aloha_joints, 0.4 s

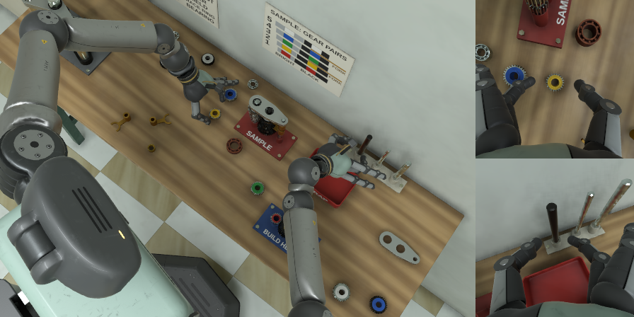R joints 39 15 -70 75 24 -58 144, 719 -51 114, 82 -8 -57, -10 -100 0, 42, tips 0 -31 145, 23 102 129, 0 29 147, -23 102 129. L joints 61 60 -94 83 -40 11 130, 527 317 41, 16 -44 -88, -94 -34 0, 64, tips 0 42 145, 23 -100 131, 0 -40 147, -23 -100 131. Torso joints 875. Base. Camera 154 -229 1448, 22 26 -94, 76 -65 0
[1.060, 1.052, -1.641, 1.456, -0.707, 0.185, 2.274, 0.51, 0.000, 0.042, 0.145, 0.023, -0.100, 0.131, 0.000, -0.040, 0.147, -0.023, -0.100, 0.131, 0.676, 0.256, -1.222, 1.314, 0.412, -1.017, 2.516, 0.33, 0.000, -0.031, 0.145, 0.023, 0.102, 0.129, 0.000, 0.029, 0.147, -0.023, 0.102, 0.129, 0.875, 0.000, 0.000, 0.000]

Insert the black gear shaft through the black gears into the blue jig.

[1.060, 1.052, -1.641, 1.458, -0.707, 0.184, 2.274, 0.51, 0.000, 0.042, 0.145, 0.023, -0.104, 0.128, 0.000, -0.040, 0.147, -0.023, -0.104, 0.128, 0.686, 0.191, -1.171, 1.145, 0.354, -0.908, 2.532, 0.21, 0.000, -0.023, 0.145, 0.023, 0.102, 0.130, 0.000, 0.020, 0.147, -0.023, 0.102, 0.130, 0.875, 0.000, 0.000, 0.000]
